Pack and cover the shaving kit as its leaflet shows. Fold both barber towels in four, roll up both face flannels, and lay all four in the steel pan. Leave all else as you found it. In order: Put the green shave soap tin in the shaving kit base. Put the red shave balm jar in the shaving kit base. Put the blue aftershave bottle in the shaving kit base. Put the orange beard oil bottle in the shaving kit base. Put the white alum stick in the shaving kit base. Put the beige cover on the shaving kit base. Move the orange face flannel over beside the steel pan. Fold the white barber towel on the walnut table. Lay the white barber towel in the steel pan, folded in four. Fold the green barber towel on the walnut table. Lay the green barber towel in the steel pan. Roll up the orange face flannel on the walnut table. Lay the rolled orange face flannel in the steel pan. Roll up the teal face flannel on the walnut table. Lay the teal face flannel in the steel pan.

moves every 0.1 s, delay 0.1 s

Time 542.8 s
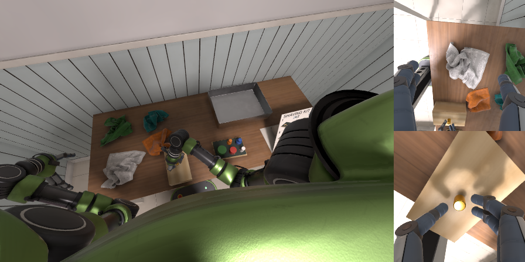C564 R469706297500600500554500584036t500473645i512527646m488527646e549653262 L357660278500600500478500598126t500575645i512426647m488426647e428652235

R501507499t500501500i500499500m500499500
R501505499t500505499i500496499m500497499
Rt500499500i500499500m500499500
hold
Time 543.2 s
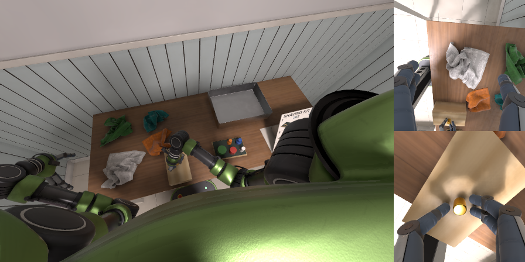C564 R469708297500600500554500584031t500476645i512524646m488524646e549653262 L357660278500600500478500598126t500575645i512426647m488426647e428652235

Rt500498501i500501501
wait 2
Rt500505500i500495500m500496500
hold
Rt500505500i500494500
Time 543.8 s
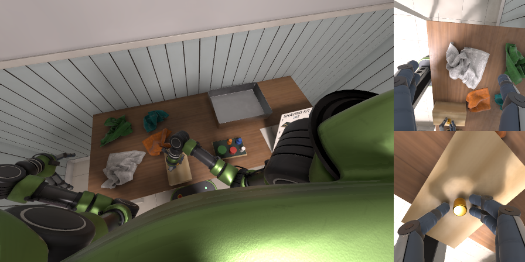C564 R469709297500600500554500584030t500476646i512524647m488523646e549653262 L357660278500600500478500598126t500575645i512426647m488426647e428652235

Rt500505500i500494500m500496500
Rt500505500i500495500m500496500
Rt500505500i500494500
Rt500501500i500494500m500496501
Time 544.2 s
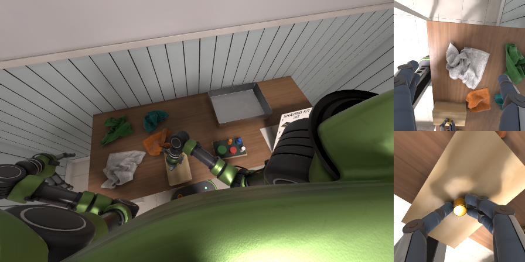C564 R469709297500600500554500584017t500482646i512516647m488518646e549653262 L357660278500600500478500598126t500575645i512426647m488426647e428652235

Rt500499500i500499500m500496501
Rm500496500
Rm500494499
Rm500497499
Rt500513495i500490496m500491496
Rt500522490i500483493m500485494
Rt500523489i500481492m500483493
Rt500521490
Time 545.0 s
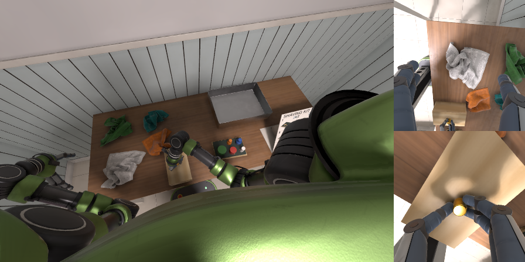C564 R469709297500600500554500584011t500484645i512513646m488511646e549653262 L357660278500600500478500598126t500575645i512426647m488426647e428652235

R501499500
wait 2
R501497500
R501495500
R501488500
R502481500
R502473501
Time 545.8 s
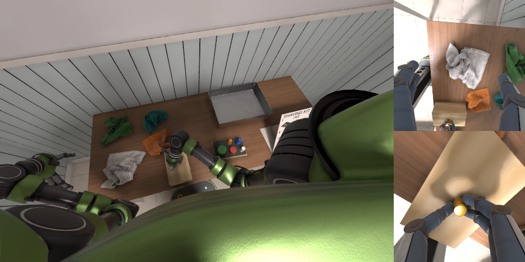C564 R469707297500600500554500584011t500485645i512513647m488512646e549653262 L357660278500600500478500598126t500575645i512426647m488426647e428652235

R503466501t500523489i500480491m500482492
R503463502t500525486i500477489m500480490
R505463502500501500500t500528485i500475488m500478489
R508468505500504500500
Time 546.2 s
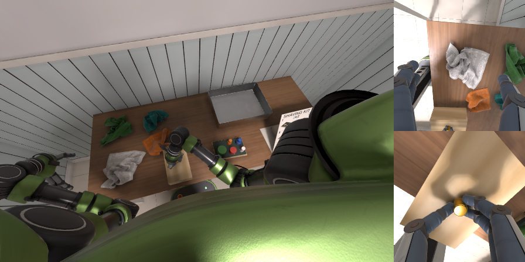C564 R470696298500600500554500584010t500485644i512513646m488512646e549653262 L357660278500600500478500598126t500575645i512426647m488426647e428652235

R512473508500507500500
R518481513500511500500
R523486517500514500500
R527491519500517500500
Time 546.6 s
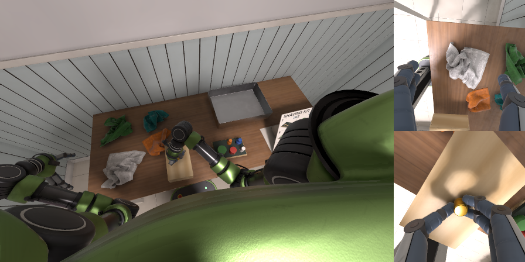C564 R474689302499600500562501578010t500485644i512513646m488511646e550653261 L357660278500600500478500598126t500575645i512426647m488426647e428652235

R529493520501518500500
R529494521501519499500
R529495521501519499500
R529495521500519500500
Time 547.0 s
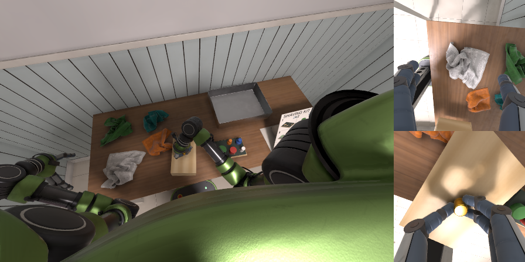C564 R482688307500600500575500566010t500485644i512513647m488511646e552653258 L357660278500600500478500598126t500575645i512426647m488426647e428652235

R529495522500519500500
R530495521500519500500
R530495522500519500500
R530494521501519500500
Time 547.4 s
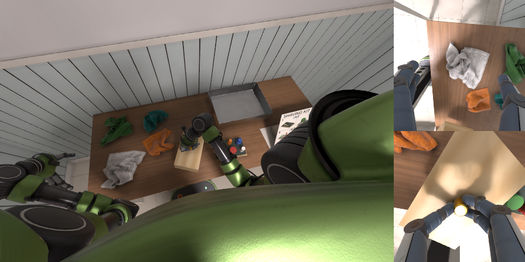C564 R491687314499600500587501550010t500485644i512513647m488512646e553653255 L357660278500600500478500598126t500575645i512426647m488426647e428652235

R529495521501519500500
R529495521501519499500
R530495520500519499500
R531496519500519499500
